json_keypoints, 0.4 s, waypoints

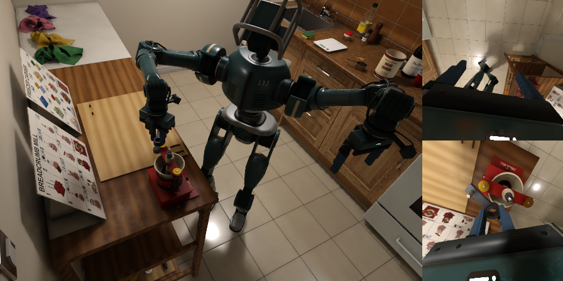R 533 -161 281, 0 0 -100, 1 100 0, 28. L 438 432 433, 0 1 -100, 72 -69 0, 110. Base. Camera 1095 266 989, -66 -27 -71, -47 88 10
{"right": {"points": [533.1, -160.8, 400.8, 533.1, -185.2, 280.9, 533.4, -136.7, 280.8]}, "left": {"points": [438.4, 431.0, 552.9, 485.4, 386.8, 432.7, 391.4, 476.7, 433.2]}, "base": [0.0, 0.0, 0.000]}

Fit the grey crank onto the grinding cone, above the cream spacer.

{"right": {"points": [528.0, -115.8, 398.5, 532.6, -125.3, 278.5, 524.1, -106.9, 278.4]}, "left": {"points": [437.8, 431.4, 552.8, 484.9, 387.1, 432.6, 390.9, 476.9, 433.1]}}
